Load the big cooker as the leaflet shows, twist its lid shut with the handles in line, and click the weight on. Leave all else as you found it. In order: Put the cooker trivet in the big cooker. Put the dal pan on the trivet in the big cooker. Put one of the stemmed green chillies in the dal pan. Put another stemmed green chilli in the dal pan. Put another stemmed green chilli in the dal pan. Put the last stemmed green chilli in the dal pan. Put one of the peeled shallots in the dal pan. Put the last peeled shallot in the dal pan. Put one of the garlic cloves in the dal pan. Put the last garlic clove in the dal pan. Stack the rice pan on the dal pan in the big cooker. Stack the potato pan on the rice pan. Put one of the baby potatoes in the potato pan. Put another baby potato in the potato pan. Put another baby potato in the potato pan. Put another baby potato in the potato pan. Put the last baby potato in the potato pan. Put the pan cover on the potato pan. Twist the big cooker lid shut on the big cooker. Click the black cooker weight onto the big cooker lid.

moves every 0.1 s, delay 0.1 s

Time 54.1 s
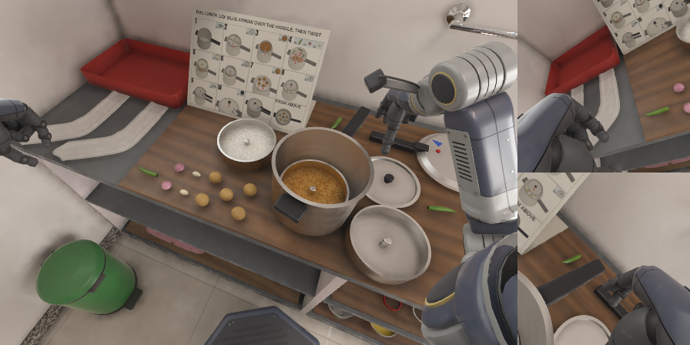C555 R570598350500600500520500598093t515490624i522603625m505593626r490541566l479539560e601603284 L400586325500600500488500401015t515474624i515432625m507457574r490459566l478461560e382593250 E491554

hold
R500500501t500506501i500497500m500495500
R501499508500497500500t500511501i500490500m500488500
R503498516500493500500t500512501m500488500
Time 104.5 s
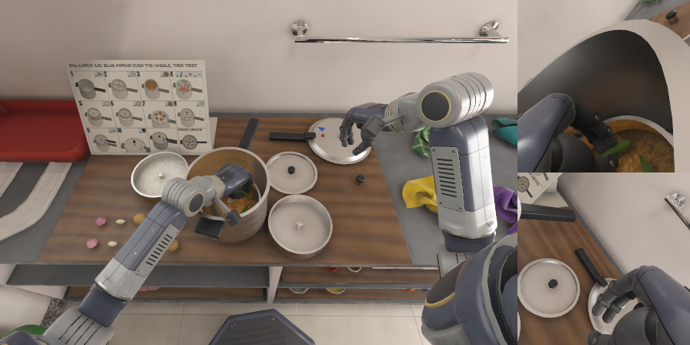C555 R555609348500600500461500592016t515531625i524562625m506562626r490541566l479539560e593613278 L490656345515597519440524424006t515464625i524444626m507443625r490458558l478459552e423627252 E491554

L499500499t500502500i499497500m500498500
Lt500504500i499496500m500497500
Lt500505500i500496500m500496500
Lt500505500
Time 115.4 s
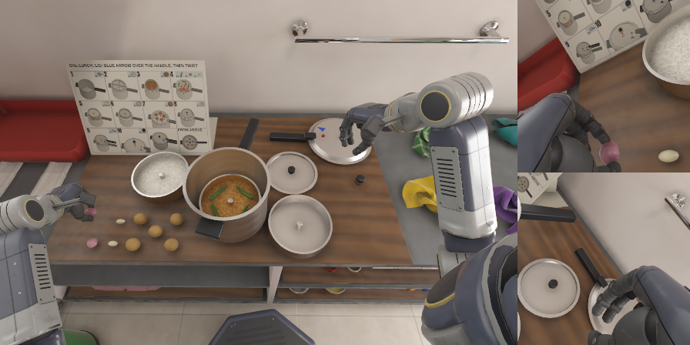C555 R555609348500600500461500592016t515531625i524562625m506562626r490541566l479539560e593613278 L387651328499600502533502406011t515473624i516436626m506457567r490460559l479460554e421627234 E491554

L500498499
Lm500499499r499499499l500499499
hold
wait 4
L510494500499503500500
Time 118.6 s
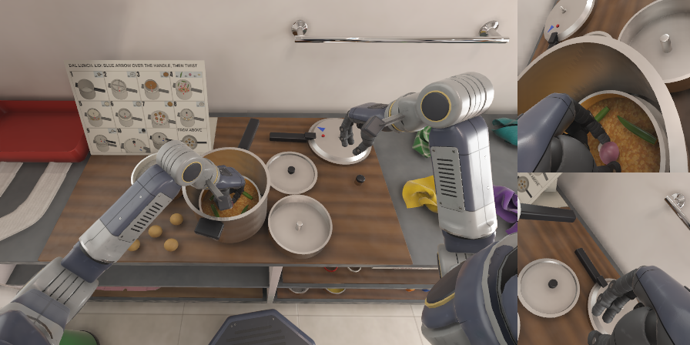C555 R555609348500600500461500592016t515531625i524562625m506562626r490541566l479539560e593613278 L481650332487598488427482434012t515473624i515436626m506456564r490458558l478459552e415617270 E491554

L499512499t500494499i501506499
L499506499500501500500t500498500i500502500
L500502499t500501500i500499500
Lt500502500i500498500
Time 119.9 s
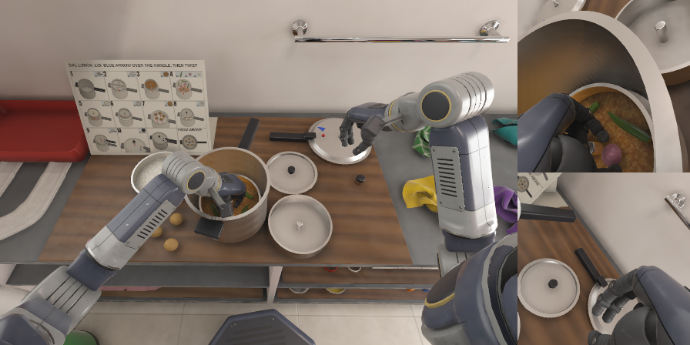C555 R555609348500600500461500592016t515531625i524562625m506562626r490541566l479539560e593613278 L481656332487598488426482435017t515476625i516432625m506456564r490458558l478459552e416618267 E491554

hold
hold
L499489499
L499477499
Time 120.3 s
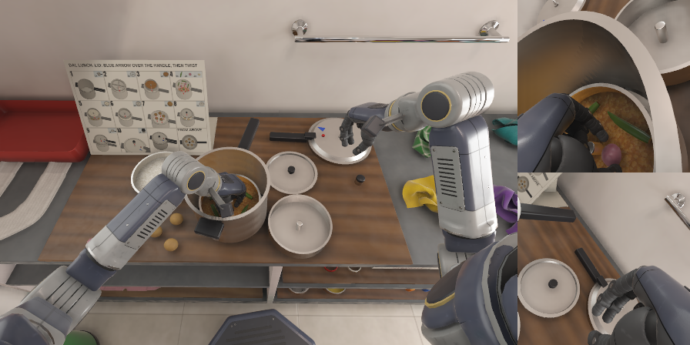C555 R555609348500600500461500592016t515531625i524562625m506562626r490541566l479539560e593613278 L481655332487598488426482435018t515476625i515431625m506456564r490458558l478459552e416618267 E491554

L498465499501499499500m500501504r500500502l500501502
L495457498501498499500t500504500i500497500m500500506r500500504
L488452497500495500500t500505500i500496500m500501507r500501503l501502504e489485514
L480452495500492500500t500504500m500500505r500500502l501502503e487485510
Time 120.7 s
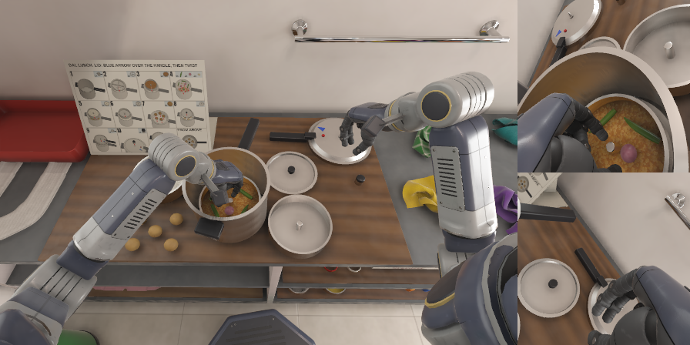C555 R555609348500600500461500592016t515531625i524562625m506562626r490541566l479539560e593613278 L479639331488599489428483433020t515477625i515428626m506456569r490458560l478460554e414615271 E492554

L470457493501488499500m500501503r500500502l500500502e485490500
L462463490501485498500m500500502r500500502l500500502e484495492
L458472489502483498500m500500502r500500502
L456482489502482499500r500500502l501501503
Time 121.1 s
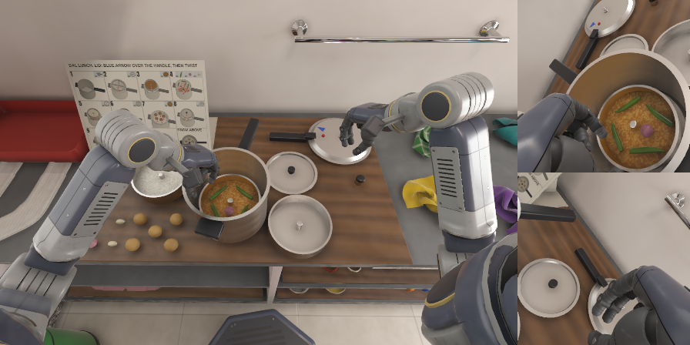C555 R555609348500600500461500592016t515531625i524562625m506562626r490541566l479539560e593613278 L463621328493599489445487418024t515480625i515426626m506457573r490459563l478461557e406611269 E491554

L456492490501482499500r500500502l501500502
L456500490502482499500
L456507489502482500500r500501501
L456511489502483500500r500501501e504514462
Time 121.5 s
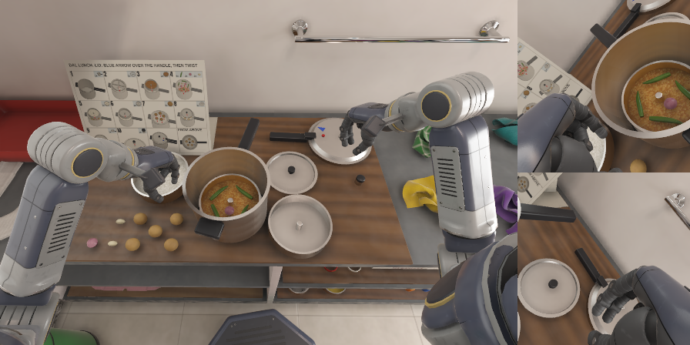C555 R555609348500600500461500592016t515531625i524562625m506562626r490541566l479539560e593613278 L444620324497600491469490405024t515480625i515426626m506457574r490459565l479461559e405617255 E491554

L456516489502483500500
L456520489502482500500
L457522489502482500500
L457524489503482501500
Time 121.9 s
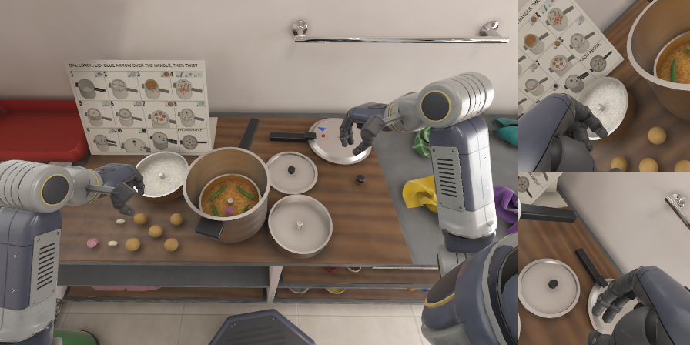C555 R555609348500600500461500592016t515531625i524562625m506562626r490541566l479539560e593613278 L428627320500600493492493401024t515480625i515426626m506457574r490460566l479461559e410623242 E492554

L457525489503482501500
L457525489502482501500e534511482
L457524489502482501500
L457524490503482501500
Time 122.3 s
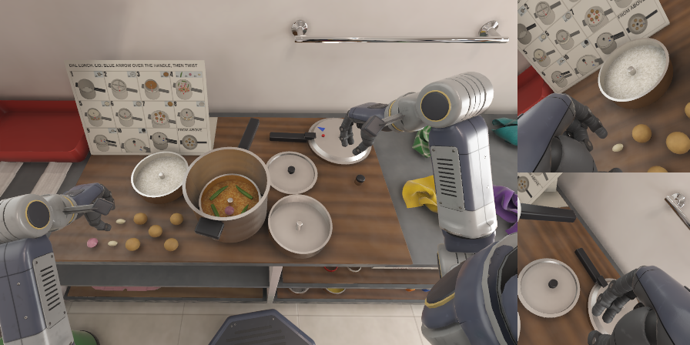C555 R555609348500600500461500592016t515531625i524562625m506562626r490541566l479539560e593613278 L409638316501600497519497402024t515480625i515426626m506457574r490460566l479461559e426629231 E491554

L458523490503483501500e532506503
L461522490502484502500e526504507
L469519491501487502500e516502505
L476514493501490501500
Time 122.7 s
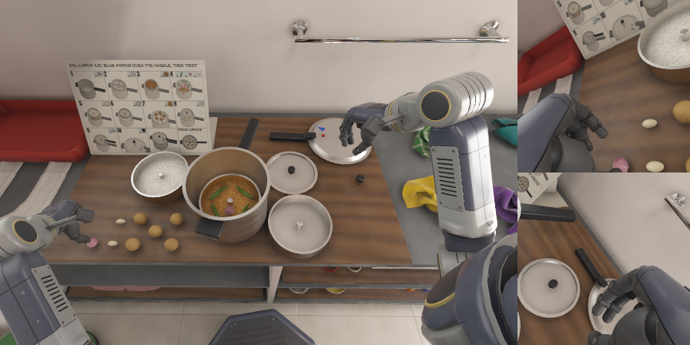C555 R555609348500600500461500592016t515531625i524562625m506562626r490541566l479539560e593613278 L391648312500600500543500410024t515480625i515426626m506457574r490460566l479461559e439632231 E492554

L487507496
L496501498501498501500
L500499499
hold
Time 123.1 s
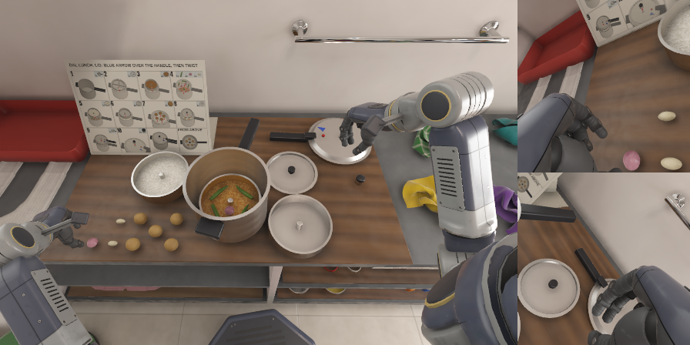C555 R555609348500600500461500592016t515531625i524562625m506562626r490541566l479539560e593613278 L387651311499600502549502413024t515480625i515426626m506457574r490460566l479461559e442632232 E492554

hold
hold
L500507500
L500515500
L500522500
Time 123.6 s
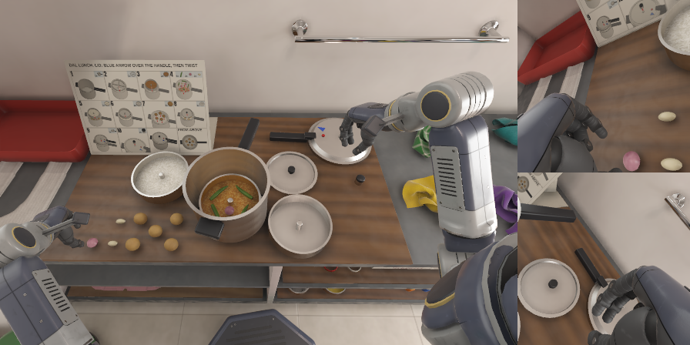C555 R555609348500600500461500592016t515531625i524562625m506562626r490541566l479539560e593613278 L387652311499600502549502413024t515480625i515426626m506457574r490460566l479461559e443632232 E491554

L500524500
L500521499
L499516499500500500500
L499512499
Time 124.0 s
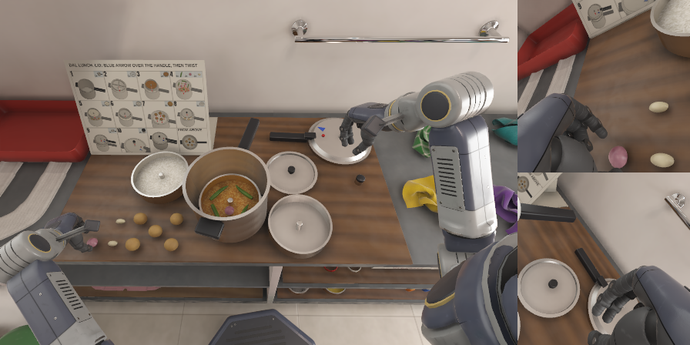C555 R555609348500600500461500592016t515531625i524562625m506562626r490541566l479539560e593613278 L386662312499600502549502413024t515480625i515426626m506457574r490460566l479461559e448632233 E491554

L500509499
L500505499
hold
hold
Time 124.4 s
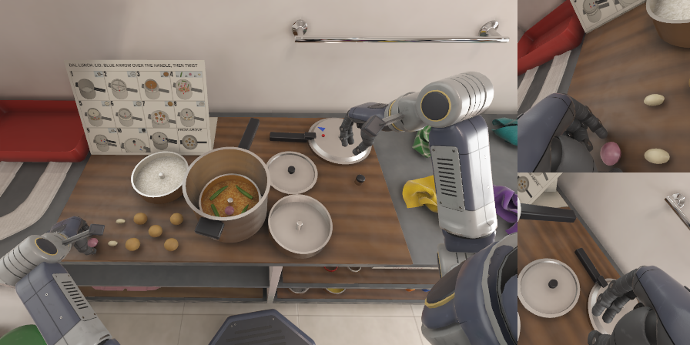C555 R555609348500600500461500592016t515531625i524562625m506562626r490541566l479539560e593613278 L386666312499600501549502413024t515480625i515426626m506457574r490460566l479461559e450632233 E492554

Lt500495500i500505500
Lt500494500i500506500
hold
Lt500495500i500506500
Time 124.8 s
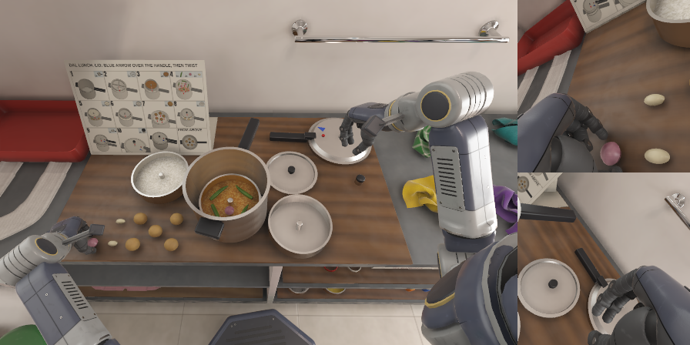C555 R555609348500600500461500592016t515531625i524562625m506562626r490541566l479539560e593613278 L386666312499600501549502413019t515477625i515429626m506457574r490460566l479461559e450632233 E491554

Lt500495500i500506500
Lt500495500i500506500
Lt500499500i500502500
Lt501495498i501506498
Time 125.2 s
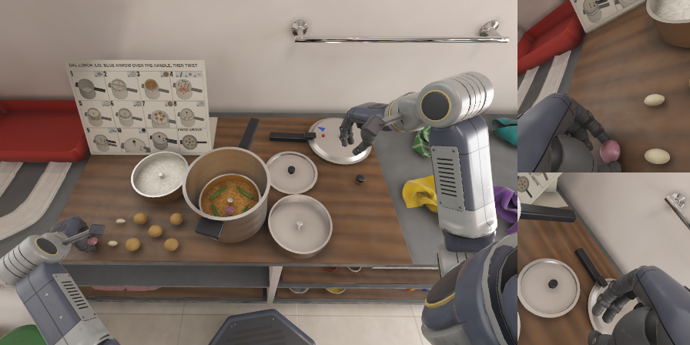C555 R555609348500600500461500592016t515531625i524562625m506562626r490541566l479539560e593613278 L386666312499600502549502413012t515472625i515434626m506457574r490460566l479461559e450632233 E491554

L500499499t500493498i501508498m500500497r500500497l500500497
L500492499t501492498
L500483499t501491498i501508498m500500497r500500497
L500474499m500500497r500500497l501499498
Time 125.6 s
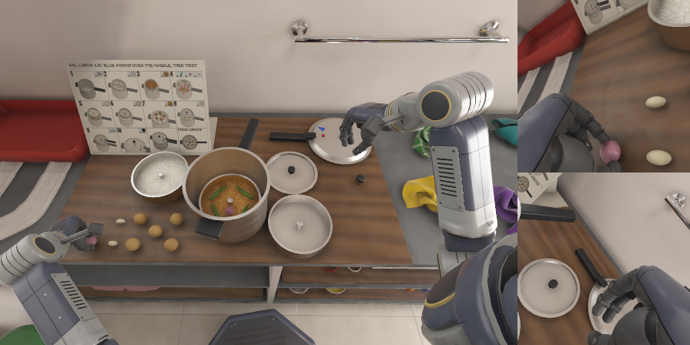C555 R555609348500600500461500592016t515531625i524562625m506562626r490541566l479539560e593613278 L386663312499600502549502413011t515472624i515436626m506457571r490460563l479461557e449632233 E491554

L500467499m500500497l501499498
L500468499t501492498m500500497r500500497l501499498
L500474499m500500497r500499497l500500498
L500485499
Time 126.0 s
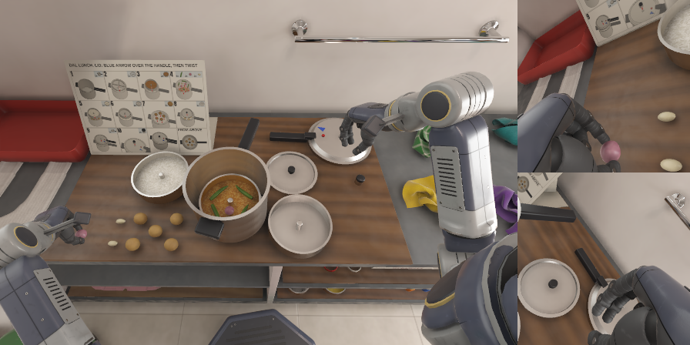C555 R555609348500600500461500592016t515531625i524562625m506562626r490541566l479539560e593613278 L386651312499600502549502413010t515472624i515436625m507457568r490460560l479460554e442632232 E491554

Lm500500497l500499498
hold
Lm500499498r500499499
L501499499500501500500
L510494502499503499500
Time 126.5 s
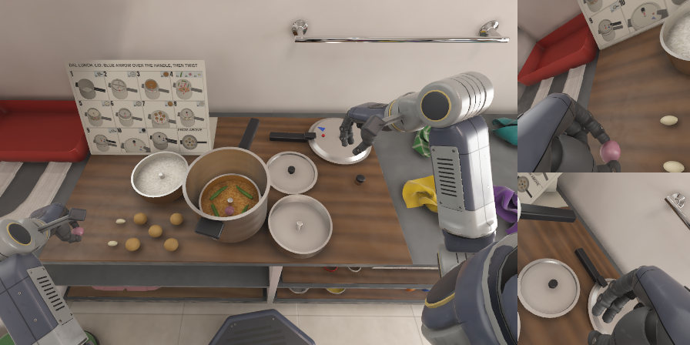C555 R555609348500600500461500592016t515531625i524562625m506562626r490541566l479539560e593613278 L386648312499600502549502413010t515471624i515436625m507456565r490459558l479459552e439632232 E491554

L520487505498507499500
L530482509497510499500
L537478511497512499500
L542475513497514498500
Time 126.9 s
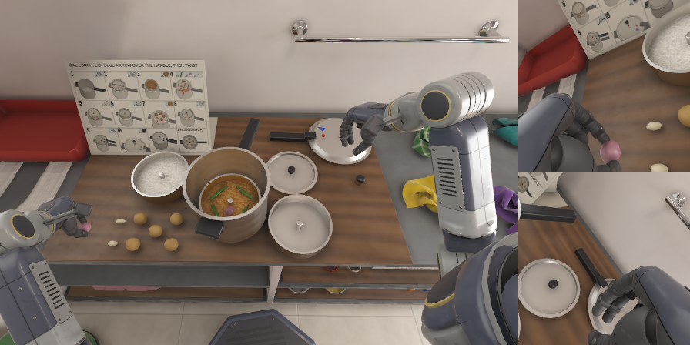C555 R555609348500600500461500592016t515531625i524562625m506562626r490541566l479539560e593613279 L394643314500600499541499409011t515471624i515436625m507456564r490458558l479459552e436631232 E492554

L544474513496515498500
L544474513495515498500
L544474514496514499500
L544475514496514499500
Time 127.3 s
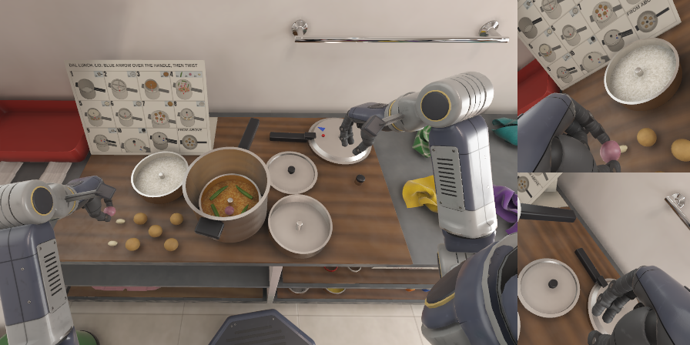C555 R555609348500600500461500592016t515531625i524562625m506562626r490541566l479539560e593613279 L413633320501600492520492402011t515471624i515436625m507456564r490458558l479459552e421628238 E491554

L545475513496515499500
L546477514496515499500
L547481514495515499500e485477545
L548486514495516500500e492477545
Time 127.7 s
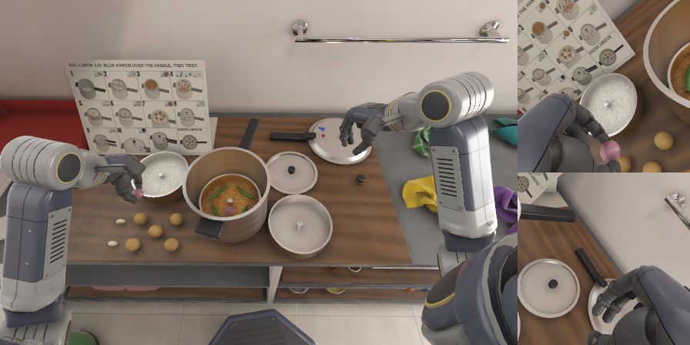C555 R555609348500600500461500592016t515531625i524562625m506562626r490541566l479539560e593613278 L433622326499599486498486401011t515471624i515436625m507456564r490458558l479459552e410620255 E491554

L549491515496516500500e502480542
L550500515496516500500e510485537
L549509514496516501500e514489531
L546519513496515501500e517494523
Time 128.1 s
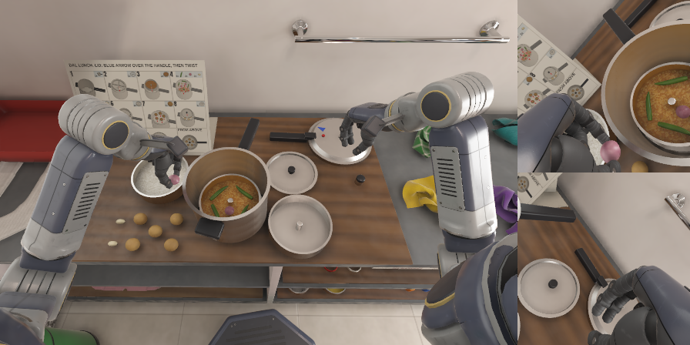C555 R555609348500600500461500592016t515531625i524562625m506562626r490541566l479539560e593613278 L454618332494598479475479406011t515471624i515436625m507456564r490458558l479459552e410611273 E492554

L541527512497514501500e518498515
L531537509498510500500e515506503
L520545505499507500500e511512493
L509548502e507516485
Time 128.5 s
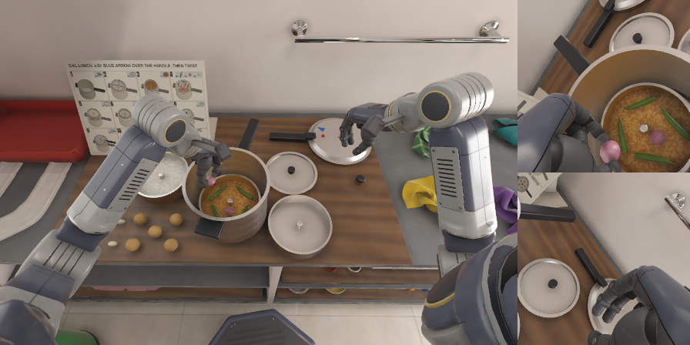C555 R555609348500600500461500592016t515531625i524562625m506562626r490541566l479539560e592613278 L472630338488596475457472414011t515471624i515436625m507456564r490458558l479459552e417610281 E491554

L501545499e504516481
L498537498
L499528499
L499519499
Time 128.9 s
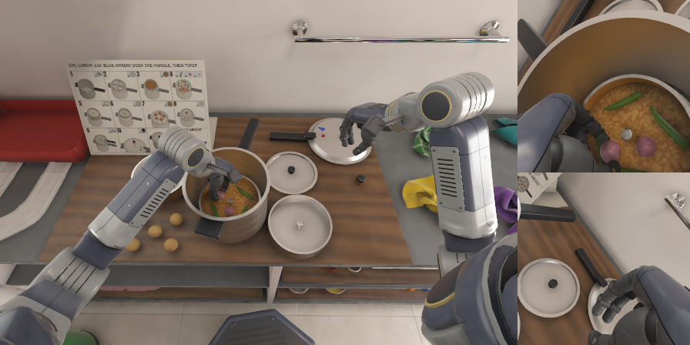C555 R555609348500600500461500592016t515531625i524562625m506562626r490541566l479539560e593613278 L474650338487596475454472415011t515471624i515436625m507456564r490458558l479459552e419617273 E492554

L499512499t501494499i501506499
L499506499t500498500i500502500
L499502499t500501500i500499500
Lt500502500i500498500
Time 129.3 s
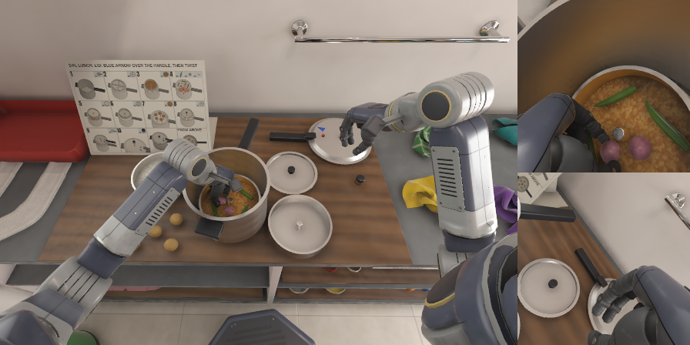C555 R555609348500600500461500592016t515531625i524562625m506562626r490541566l479539560e593613278 L474655338487596476455472415011t515472624i515435626m507456564r490458558l479459552e420618271 E491554

Lt500503500i500497500
L500499499t500503500i500497500
Lt500502500m500500501r500500501l500500501
Lm500501503r500500502
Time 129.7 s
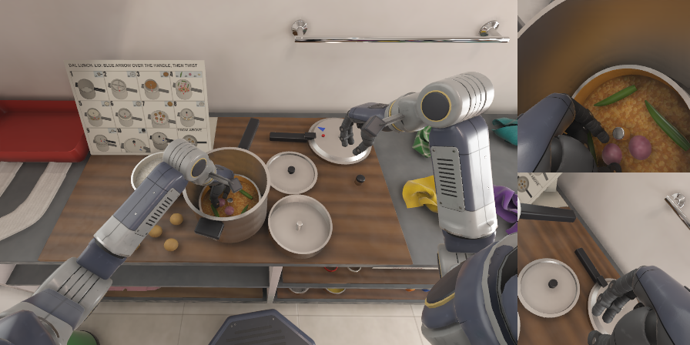C555 R555609348500600500461500592016t515531625i524562625m506562626r490541566l479539560e593613278 L474655338487596476455472415016t515475625i515432626m507456564r490458558l479459552e420618271 E491554

hold
Lr500501501l500501501
hold
hold
L500489499
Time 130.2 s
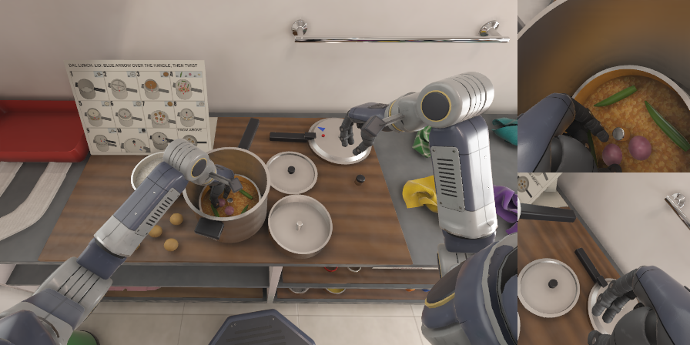C555 R555609348500600500461500592016t515531625i524562625m506562626r490541566l479539560e593613278 L474655338487596476455473415017t515476625i515431626m507457567r490459560l478460554e420618271 E491554

L500477499
L499465499m500500502r500500502l500500502
L498458499t500499500i500501500m500499504r500501503
L494453498500499500500r500502503e492483519
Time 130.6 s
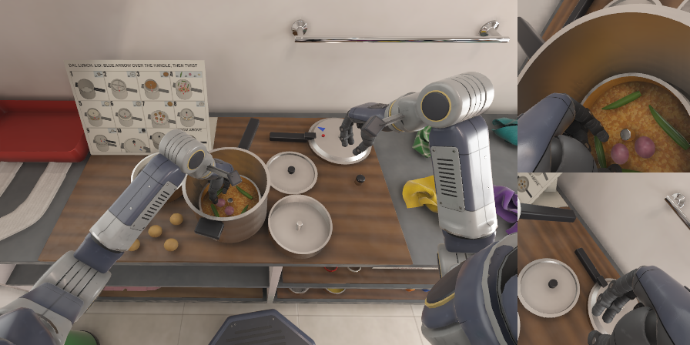C555 R555609348500600500461500592016t515531625i524562625m506562626r490541566l479539560e593613278 L474647338487596476455473415017t515476625i515431626m507457567r490459560l478460554e419616274 E491554

L486452496501498499500m499499504r500501503l500500502e489483515
L474456495502496499500t500499500e485488504
L464463493503494498500r500500502e483494494
L456474492504492498500m500500502r500500502l500500502e481501483
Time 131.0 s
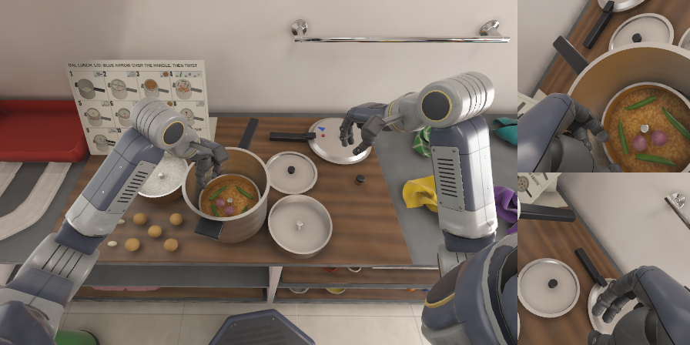C555 R555609348500600500461500592016t515531625i524562625m506562626r490541566l479539560e593613278 L468627337489597478457475413016t515475624i515432626m506456572r490461564l478460557e414610279 E491554

L451485491505491498500r500499502l501501502e482507474
L449500491505491498500l501501502e487514465
L450512491505491498500m500500501e494519459
L452520492506491499500e501521456
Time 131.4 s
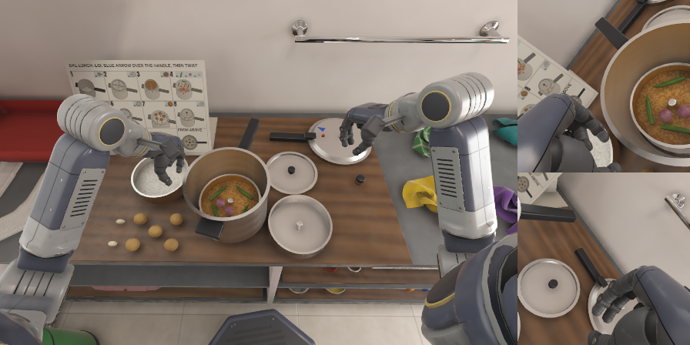C555 R555609348500600500461500592016t515531625i524562625m506562626r490541566l479539560e593613278 L448620335495599484468483407015t515474625i515432626m506456574r490460566l479461559e408613268 E491554

L455525492505492499500
L457528492505493499500
L457530492505492500500
L458531492505492500500
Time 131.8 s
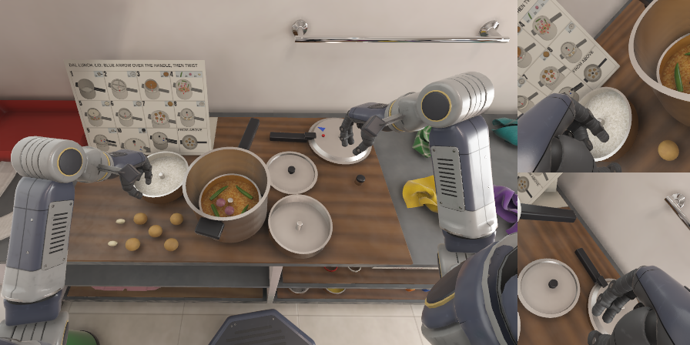C555 R555609348500600500461500592016t515531625i524562625m506562626r490541566l479539560e593613278 L426632332499600492481492402015t515474625i515432626m506456574r490460566l479461559e414624246 E491554

L459531492505493500500
L461529492505493500500
L464526493504493500500
L471521494503495500500
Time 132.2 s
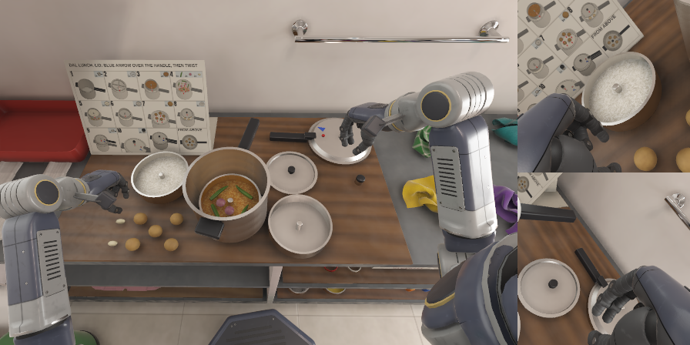C555 R555609348500600500461500592016t515531625i524562625m506562626r490541566l479539560e593613278 L410644329500600499491499400015t515474625i515432626m506456574r490460566l479461559e422628238 E491554

L478515496503496500500
L488508497
hold
hold
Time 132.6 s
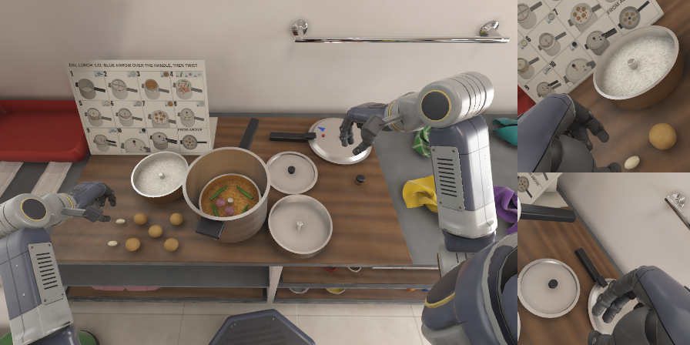C555 R555609348500600500461500592016t515531625i524562625m506562626r490541566l479539560e593613278 L401651328501600503497503400015t515474625i515432626m506456574r490460566l479461559e426629235 E491554

hold
hold
L501507500
L500515500e505501497
L500522499e508502496
